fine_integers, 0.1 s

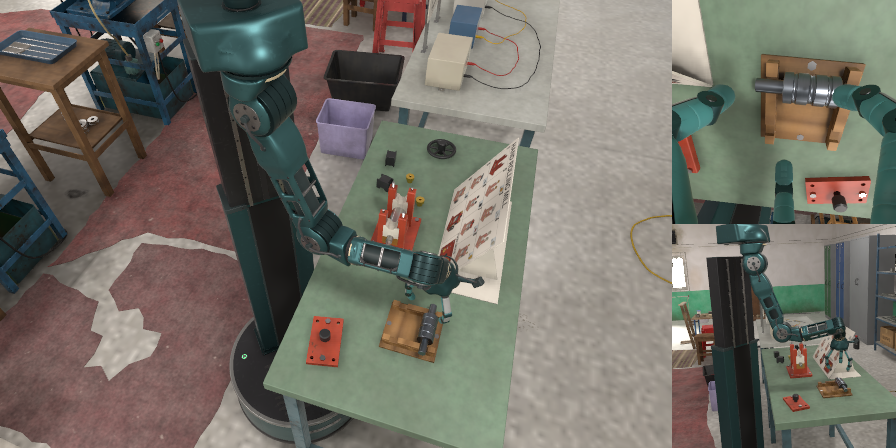R 333 309 129, -5 5 -100, 39 -92 -6, 94, tips 0 -55 153, 47 27 153, -48 28 153. Base. Camera 903 -168 1233, -62 23 -75, 38 93 -2
33254,30884,12944,-30218,-6234,605,9357,0,-5516,15262,4746,2740,15269,-4788,2765,15251,0,0,0

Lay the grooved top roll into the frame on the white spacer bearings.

36362,30689,10630,-30281,-5422,-830,9405,0,-5540,15263,4776,2749,15270,-4803,2751,15249,-5,0,5
